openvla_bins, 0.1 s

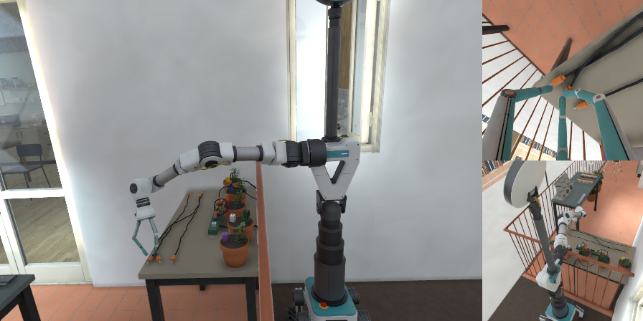R -389 403 1256, 25 96 -11, 93 -21 30, 17, tips 0 -31 199, 6 3 200, -6 3 199. Base. Camera 746, -6 -96 -27

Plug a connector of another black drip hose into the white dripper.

131 127 128 123 117 123 24 128 128 128 128 128 128 128 128 128 128 128 128
